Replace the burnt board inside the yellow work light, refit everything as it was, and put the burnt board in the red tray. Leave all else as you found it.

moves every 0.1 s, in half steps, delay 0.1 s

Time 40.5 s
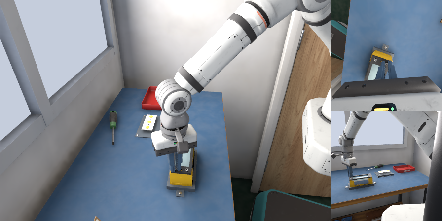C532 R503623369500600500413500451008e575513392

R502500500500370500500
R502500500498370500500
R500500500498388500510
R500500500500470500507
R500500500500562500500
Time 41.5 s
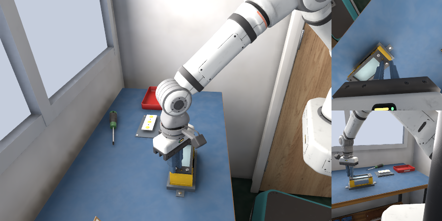C532 R503623369500600500415500448015e575512392

R502502500502630500500
R502500500500630502500
R500500500500628502500
R500500500500628500500
R500500500502630500500
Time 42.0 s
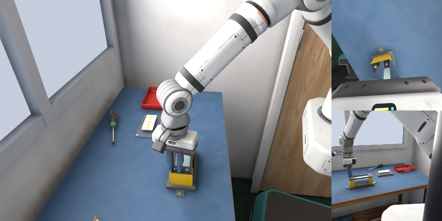C532 R503623369500600500416500554015e575512393

R500500500502630500500
R500498500500628500500
R500500500500628500500
R500500500502630500500
R500500500502630500500
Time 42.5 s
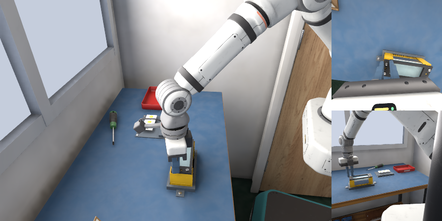C532 R503623369500600500512500599015e575513392

R500500500500628502500
R502500500500628502500
R502498500502630500500
R500500500502630500500
R498500500500620502500
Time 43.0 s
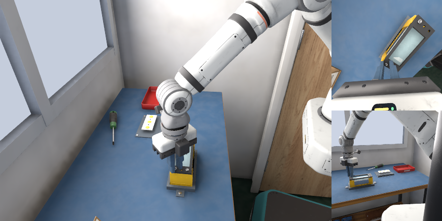C532 R503623369500600500595499532015e575513392

R500500500500578502500
R500500500500534500500
hold
hold
hold
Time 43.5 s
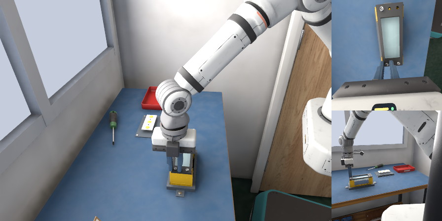C532 R503623369500600500599500486015e575513392

R500498500500450500485
R500498500500400500500
R500500500500372500500
R502500500498370500500
R502500500498370498500
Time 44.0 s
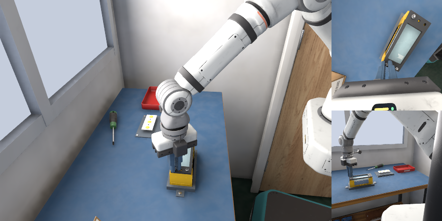C532 R503623369500600500581500559008e575512392

R502500500500372498500
R500500500500372500500
R500500500500370500500
R500500500500370498500
R500500500500372498500
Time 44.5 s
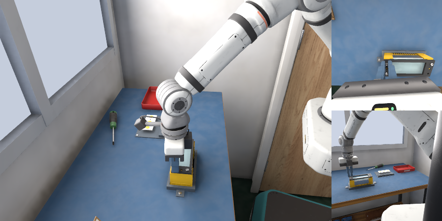C532 R503623369500600500482500598008e575512392

R500500502500372500500
R500500502498370500500
R500500502498370500500
R500500502500372498500
R500500500500372500500
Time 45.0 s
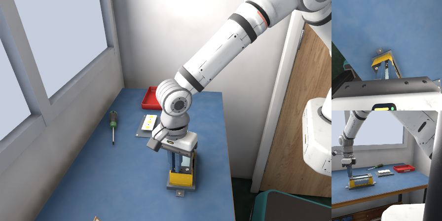C532 R503623369500600500404500526008e575512392

R500500500500370500500
R500500500500370500500
R500500500500370500500
R500500500498372500500
R500500500498372498500
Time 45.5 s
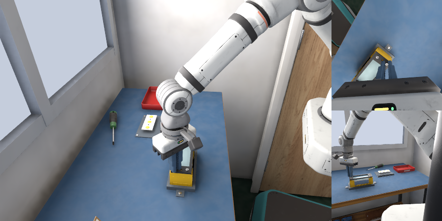C532 R503623369500600500435500424008e576512392

R500500500500372498500
R500500500500386500510
R500500500500470500507
R500500500500562500500
R500500500500618502500
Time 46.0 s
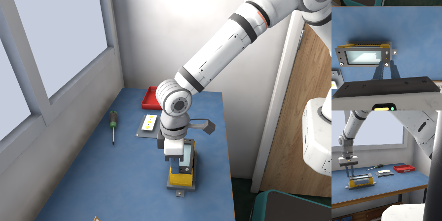C532 R503623369500600500487500401018e575512392

R500500500500628502500
R500498500502630500500
R500498500502630500500
R500500500502628500500
R500502500500628502500
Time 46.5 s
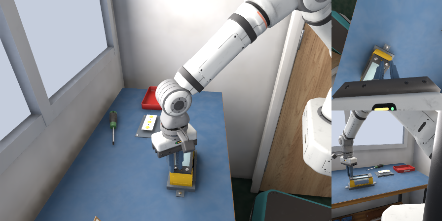C532 R503623369500600500402500479015e575512392

R500500500500630502500
R500500500500630500500
R500500500500628500500
R500500500502628500500
R500500500502630500500
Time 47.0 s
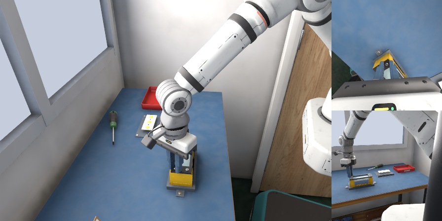C532 R503623369500600500438500579015e575512392

R500500500500630500500
R500500500500628500500
R502498500500628500500
R500500498502630500500
R500500500502630500500
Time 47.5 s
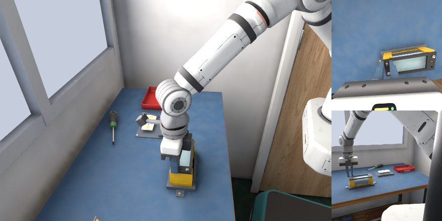C532 R503623369500600500544500590015e575513392

R500500500502628502500
R502500500502628502500
R502500500500630502500
R500500500500630500500
R500498502500630500500
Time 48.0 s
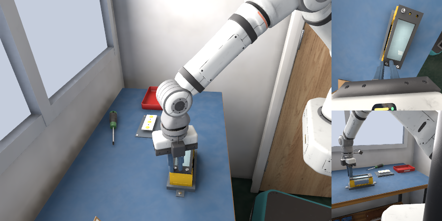C532 R503623369500600500600500499015e575512392

R500498500502628500500
R500500500502628502500
R500500498502620502500
R500500500500580500500
R500500500500534500500
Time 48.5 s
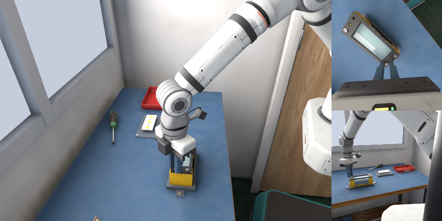C532 R503623369500600500553500415015e575512392

hold
hold
hold
R500498500500450500485
R500498500498400500500
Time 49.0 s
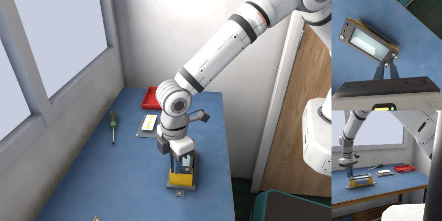C532 R503623369500600500559500420015e575512392

R500500500498372500500
R500500500500372500500
R500500500500370500500
R500500500500370498500
R500500500500370498500
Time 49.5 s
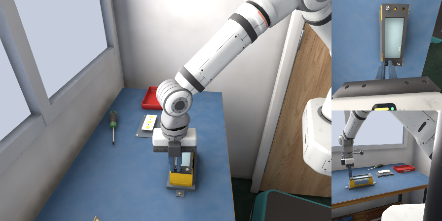C532 R503623369500600500598500518008e575512392

R500500500498372498500
R500500500498372500500
R500500500498372500500
R500500500500370500500
R500500500500370500500
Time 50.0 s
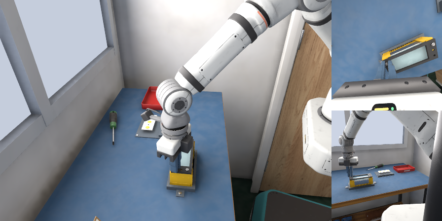C532 R503623369500600500527500596008e576512392

R500500500500370500500
R500500500500372498500
R500500500500372498500
R500500500498370498500
R500500500498370500500
